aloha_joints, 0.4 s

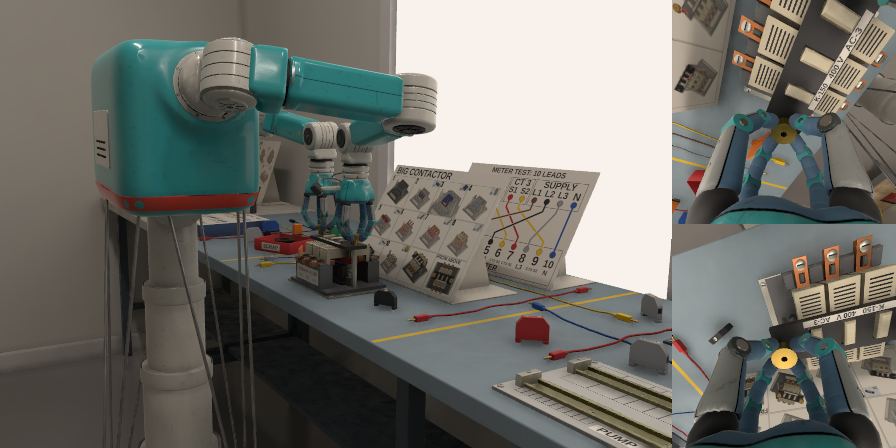R joints 80 29 -85 100 81 -77 54, 390 -48 130, 0 1 -100, 83 55 0, 21, tips 0 -17 122, 18 0 123, 0 18 123, -17 0 123. L joints 72 38 -79 109 -104 82 -23, 382 104 131, 1 0 -100, -31 -95 0, 21, tips 0 17 122, 17 0 122, 0 -18 122, -17 0 122. Torso joints 538. Base. Camera -297 -1329 381, 44 88 -15, 89 -45 0
[1.261, 0.667, -1.378, 1.908, -1.814, 1.435, -0.395, 0.17, 0.000, 0.017, 0.122, 0.017, 0.000, 0.122, 0.000, -0.018, 0.122, -0.017, 0.000, 0.122, 1.390, 0.509, -1.479, 1.747, 1.414, -1.348, 0.941, 0.17, 0.000, -0.017, 0.122, 0.018, 0.000, 0.123, 0.000, 0.018, 0.123, -0.017, 0.000, 0.123, 0.538, 0.000, 0.000, 0.000]

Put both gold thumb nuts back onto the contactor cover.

[1.259, 0.665, -1.379, 1.910, -1.819, 1.435, -0.392, 0.23, 0.000, 0.020, 0.122, 0.020, 0.000, 0.123, 0.000, -0.021, 0.122, -0.020, 0.000, 0.123, 1.390, 0.510, -1.479, 1.747, 1.414, -1.349, 0.939, 0.23, 0.000, -0.020, 0.122, 0.021, 0.000, 0.123, 0.000, 0.021, 0.123, -0.021, 0.000, 0.123, 0.538, 0.000, 0.000, 0.000]
